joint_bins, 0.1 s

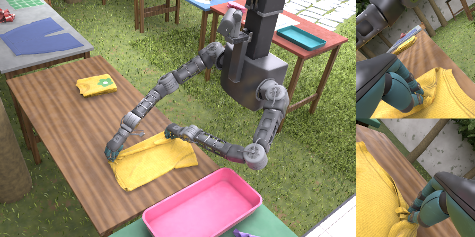R joints 59 12 -59 51 34 -39 15, 776 -84 31, 26 -3 -97, 89 39 23, 0, tips 15 37 125, 21 51 126, 4 52 127, -12 47 121. L joints 59 34 -88 106 76 -26 -18, 419 -88 29, 5 -35 -94, -15 93 -35, 0, tips 16 -38 123, 22 -50 126, 4 -48 126, -13 -47 122. Torso joints 293. Base. Camera 1225 1095 1335, -45 -63 -63, -84 54 6

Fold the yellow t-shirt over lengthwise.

127 128 129 127 130 130 127 0 128 128 128 128 128 128 128 128 128 128 128 128 128 128 128 128 128 128 128 0 128 128 128 128 128 128 128 128 128 128 128 128 128 128 128 128
